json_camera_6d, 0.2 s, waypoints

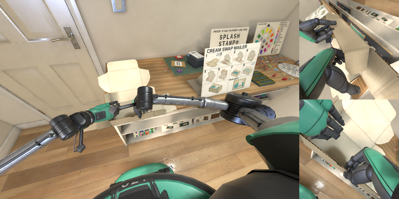R -53 80 514, 6 73 68, -34 -62 70, 0, tips 16 38 124, 22 51 125, 5 50 125, -13 48 122, -28 49 109. L -219 56 529, -27 -18 95, -96 10 -25, 81, tips 15 1 125, 21 -94 126, 4 -94 126, -12 -95 122, -28 -95 107. Base. Head -14 45. Camera 1308, 3 -63 -78
{"right": {"position": [-0.053, 0.080, 0.514], "rotation": [-0.938, 0.273, -0.212, -0.341, -0.623, 0.704], "gripper": 0.000, "thumb": [0.016, 0.038, 0.124], "index": [0.022, 0.051, 0.125], "middle": [0.005, 0.050, 0.125], "ring": [-0.013, 0.048, 0.122], "little": [-0.028, 0.049, 0.109]}, "left": {"position": [-0.219, 0.056, 0.529], "rotation": [0.045, 0.978, 0.203, -0.963, 0.097, -0.252], "gripper": 0.081, "thumb": [0.015, 0.001, 0.125], "index": [0.021, -0.094, 0.126], "middle": [0.004, -0.094, 0.126], "ring": [-0.012, -0.095, 0.122], "little": [-0.028, -0.095, 0.107]}, "base": [0.000, 0.000, 0.000], "head": [-0.247, 0.784]}

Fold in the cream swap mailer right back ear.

{"right": {"position": [-0.053, 0.079, 0.515], "rotation": [-0.939, 0.272, -0.212, -0.339, -0.622, 0.706], "gripper": 0.000, "thumb": [0.017, 0.063, 0.113], "index": [0.020, 0.039, 0.119], "middle": [0.004, 0.044, 0.122], "ring": [-0.011, 0.044, 0.120], "little": [-0.028, 0.049, 0.109]}, "left": {"position": [-0.221, 0.055, 0.547], "rotation": [0.045, 0.978, 0.203, -0.963, 0.097, -0.252], "gripper": 0.081, "thumb": [0.015, 0.000, 0.124], "index": [0.021, -0.094, 0.126], "middle": [0.004, -0.094, 0.126], "ring": [-0.012, -0.095, 0.122], "little": [-0.028, -0.095, 0.107]}, "base": [0.000, 0.000, 0.000], "head": [-0.248, 0.784]}
